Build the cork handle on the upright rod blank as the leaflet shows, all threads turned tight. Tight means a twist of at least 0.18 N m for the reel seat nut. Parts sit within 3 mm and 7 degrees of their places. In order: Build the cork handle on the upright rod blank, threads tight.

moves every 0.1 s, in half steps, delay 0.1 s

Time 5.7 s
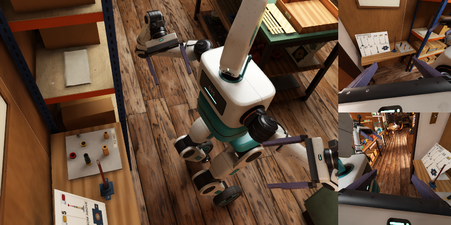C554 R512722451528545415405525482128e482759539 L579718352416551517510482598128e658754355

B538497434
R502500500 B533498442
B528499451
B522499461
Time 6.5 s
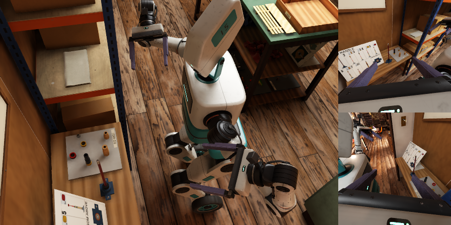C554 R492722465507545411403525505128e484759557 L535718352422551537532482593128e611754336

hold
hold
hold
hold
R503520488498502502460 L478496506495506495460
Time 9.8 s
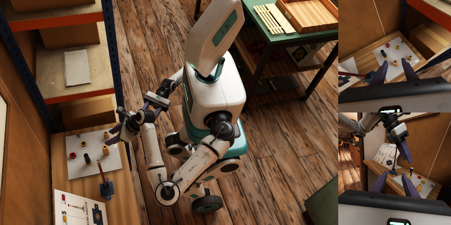C554 R483796442452510413412500548053e558804561 L448792419438578511517500598050e511754341

L485596501e512542503
L489574502
L492548500
L496524501
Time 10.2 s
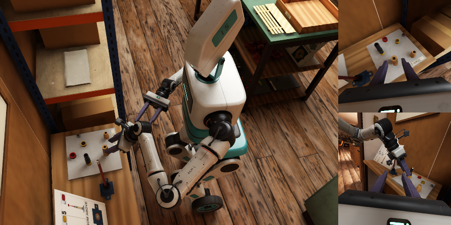C554 R483796442452510413412500548053e558804561 L445810419438578511517500598050e514763342

hold
L500500500
hold
L498502500
L492514500
L483528503
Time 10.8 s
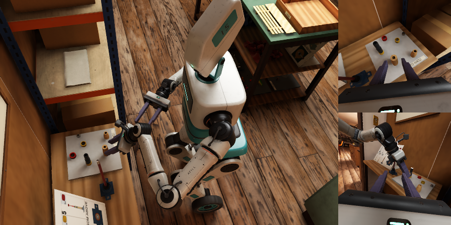C554 R483796442452510413412500548053e558804561 L444813419438578511517500598050e514765342

L475542503
L472546504
L479536504
L485524503500500502460
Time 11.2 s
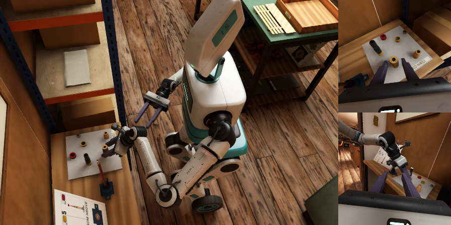C554 R483796442452510413412500548053e558804561 L439822420439578511518500598050e513769345

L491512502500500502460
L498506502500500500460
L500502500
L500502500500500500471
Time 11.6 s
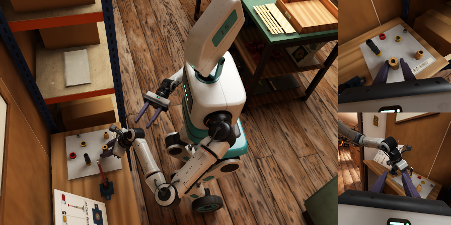C554 R483796442452510413412500548053e558804561 L437824420438578511517500598028e513770346

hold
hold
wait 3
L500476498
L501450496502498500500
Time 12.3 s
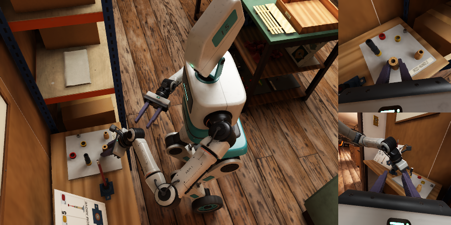C554 R483796442452510413412500548053e558804561 L437824420438578511518501598028e513770346

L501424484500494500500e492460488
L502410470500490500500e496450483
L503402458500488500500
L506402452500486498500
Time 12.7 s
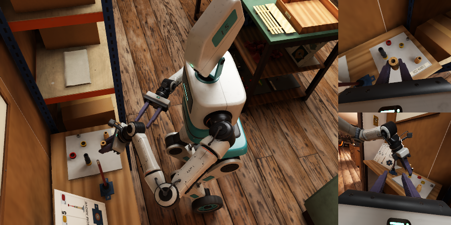C554 R483796442452510413412500548053e558804561 L438804414437577507511500599028e513760342

L507402450500486498500
L505402450498486500500
L505402450498486500500
L504402452500484500500
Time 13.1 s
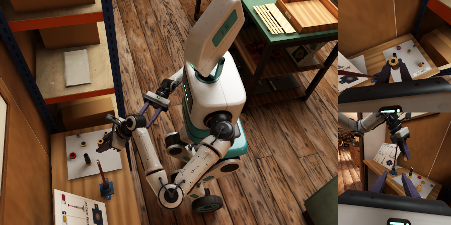C554 R483796442452510413412500548053e558804561 L439785404437578501502500600028e514753339

L505404450500484500500
L507404450500486500500e503448495
Re507502495 L505402450498486500500e505446495
L505406448498486500500
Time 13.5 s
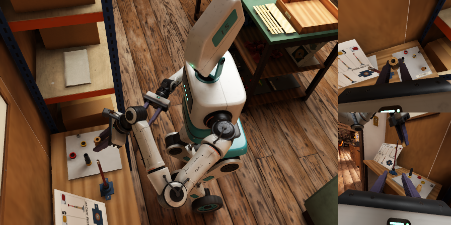C554 R483796442452510413412500548053e558804561 L440763394437578495491500600028e515742337

L508432436500486500500
L510460426500488500500
L508488434500492500500
L504502454
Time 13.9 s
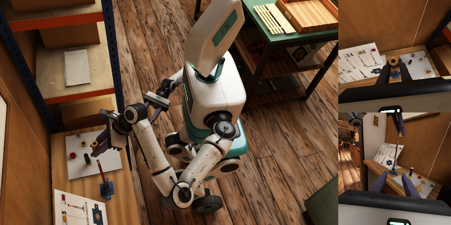C554 R483796442452510413412500548053e559804560 L442750378438578489481500598028e521736333

L503506476500498500500
L502502492
hold
hold
L500514500
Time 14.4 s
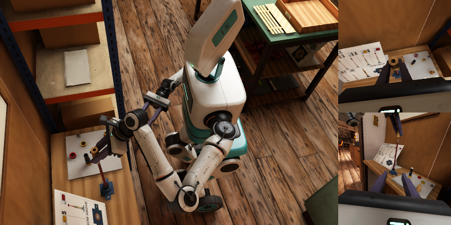C554 R483796442452510413412500548053e559804560 L443751375438578488481500598028e523736331

L500526500
L500536500
L500544500
L500564500
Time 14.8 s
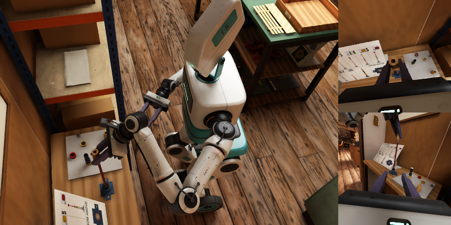C554 R483796442452510413412500548053e559804560 L443756375438578488480500598028e525739330

L500582500
L500596500
L500602500
L500606500
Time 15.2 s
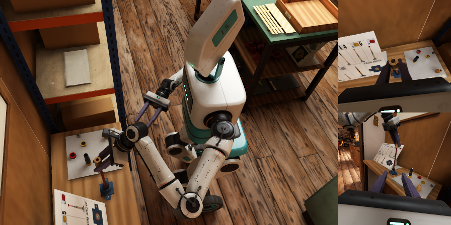C554 R483796442452510413412500548053e559804560 L443776375438578488480500598028e530748328

L500606500e522530492
L500604500
L502602500
L502594500
